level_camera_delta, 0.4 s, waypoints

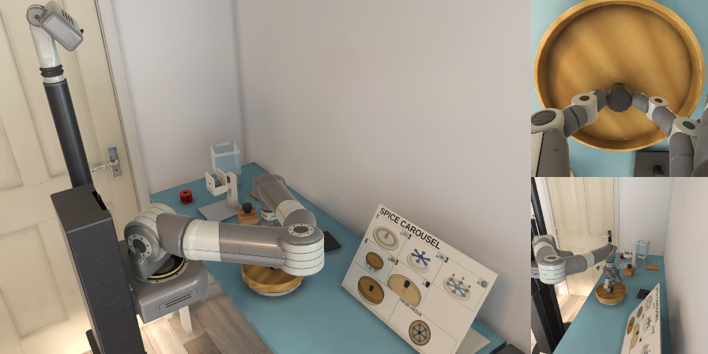R -27 996 1268, -1 100 0, -33 0 94, 27, tips 0 -27 176, 30 113 167, 0 24 178, -30 113 167. Camera 1073, -3 47 88, 100 5 0

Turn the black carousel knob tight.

R500500500500589500485t500513496i500497502m500482494r500497502
